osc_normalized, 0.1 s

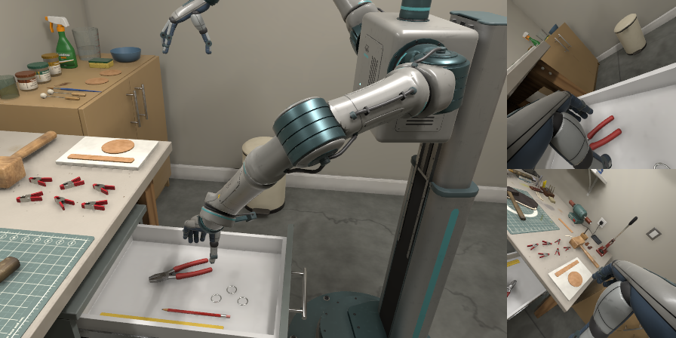R 576 -166 564, 0 0 -100, 100 10 0, 93, tips 15 -10 122, 21 103 119, 4 105 123, -13 105 119, -28 101 98. L 523 94 103, 9 2 -100, -43 90 -2, 75, tips 15 -3 122, 21 -92 122, 4 -93 123, -13 -93 119, -28 -93 103. Camera 420 909 798, -2 -87 -49, -100 2 1

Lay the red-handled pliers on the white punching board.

[0.000, 0.000, 0.000, 0.000, 0.000, 0.000, -1.00, 0.000, 0.000, 0.000, 0.000, 0.000, 0.000, 0.000, 0.000, 0.000, 0.000, 0.000, 0.000, 0.000, 0.000, 0.000, 0.088, -0.019, -0.066, 0.011, -0.002, -0.040, -0.60, 0.000, 0.000, 0.000, 0.000, 0.000, 0.000, 0.000, 0.000, 0.000, 0.000, 0.000, 0.000, 0.000, 0.000, 0.000]
